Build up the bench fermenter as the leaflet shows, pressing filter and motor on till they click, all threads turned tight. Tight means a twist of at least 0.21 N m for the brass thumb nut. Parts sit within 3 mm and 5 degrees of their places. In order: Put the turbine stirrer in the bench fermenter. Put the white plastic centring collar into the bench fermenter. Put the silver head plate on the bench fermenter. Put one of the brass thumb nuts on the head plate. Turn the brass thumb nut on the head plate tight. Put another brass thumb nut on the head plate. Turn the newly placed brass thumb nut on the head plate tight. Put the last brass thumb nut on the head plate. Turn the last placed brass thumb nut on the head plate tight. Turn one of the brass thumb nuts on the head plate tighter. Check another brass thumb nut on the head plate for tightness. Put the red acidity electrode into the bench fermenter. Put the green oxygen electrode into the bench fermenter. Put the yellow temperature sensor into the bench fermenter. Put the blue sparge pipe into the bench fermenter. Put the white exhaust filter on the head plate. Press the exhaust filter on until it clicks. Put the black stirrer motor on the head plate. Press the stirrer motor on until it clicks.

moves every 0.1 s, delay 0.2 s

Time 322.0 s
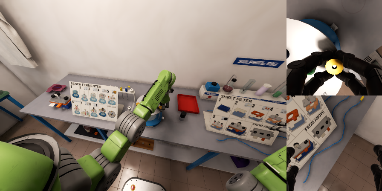C544 R668608293553582523539500408126t518426647i518574647m482574647r482426647e584606250 L529635361500600500556500417002t519508646i518491647m482492646r482509646e486587298

Lt499509501i500491500m500490501r500508500
Li500495500
Lt500502500m500498500
L499500499
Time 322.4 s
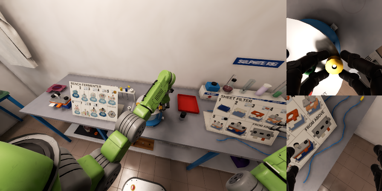C544 R668608294553582523539500408126t518426647i518574647m482574647r482426647e584606250 L529635360500600500556500417019t519518647i518482647m482483647r482517646e485587298

L499500499500496500500
L499499499500476500500
L499499499500454500500
L499499499500443500500
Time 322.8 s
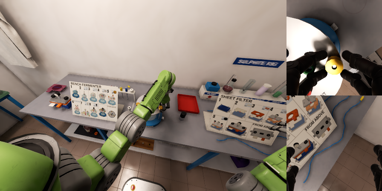C544 R668608294553582523539500408126t518426647i518574647m482574647r482426647e584606250 L530636360500600500567500426023t519520647i518481647m482481647r482519646e486587298

L498499499500440500500
L498499499500440500500
L498500499500440500500
L499500499500440500500
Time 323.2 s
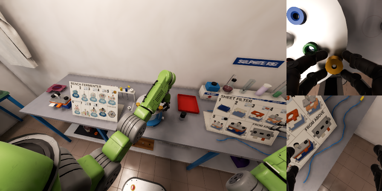C544 R668608294553582523539500408126t518426647i518574647m482574647r482426647e584606250 L529635360500600500600500502021t519520647i518482646m482481647r482519646e486592299

L499499499500440500500e502504503
L499499499500441500500e501500501
L499499499500441500500e501499501
L499500499500440500500e501500502
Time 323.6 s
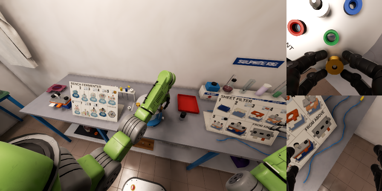C544 R668608293553582523539500408126t518426647i518574647m482574647r482426647e584606250 L530636360500600500562500578023t519520647i518481647m482481647r482519646e487595299

L499499499500440500500e501499502
L498499499500441500500e500499502
L498499499500440500500e501499501
L498500499500440500500e501500501
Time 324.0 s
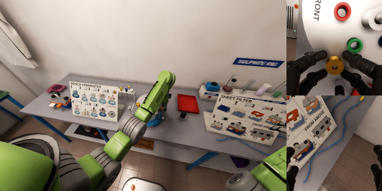C544 R668608293553582523539500408126t518426647i518574647m482574647r482426647e584606250 L530636360500600500490500600023t519520647i518481647m482481647r482519646e487595300

L499499499500440500500e501500501
L499499499500440500500e501499501
L499499499500440500500e501499501
L499499499500440500500e500500501
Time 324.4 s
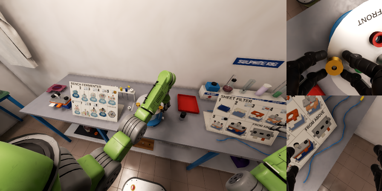C544 R668608294553582523539500408126t518426647i518574647m482574647r482426647e584606250 L530636360500600500417500556023t519520647i518481647m482481647r482519646e487595300

L498499499500441500500e500500501
L498500500500440499500r500502501e500500501
L498500500500440499500e500500501
L498499499500440500500e501501501
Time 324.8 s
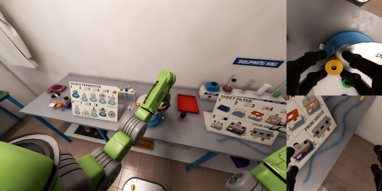C544 R668608294553582523539500408126t518426647i518574647m482574647r482426647e584606250 L529636360499600500404499472023t519520647i518481647m482481647r482519646e487595300

L499499499500440500500e501501501
L500499499500440500500
L499499499500440500500e502505501
L498499499501440500500
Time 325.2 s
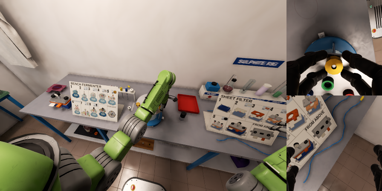C544 R668608294553582523539500408126t518426647i518574647m482574647r482426647e584606250 L530636361500600499471499404023t519520647i518481647m482481647r482520647e487596300

L498499499501445500500
L498500499500465500500
L498500499500487499500
L498499499500498500500
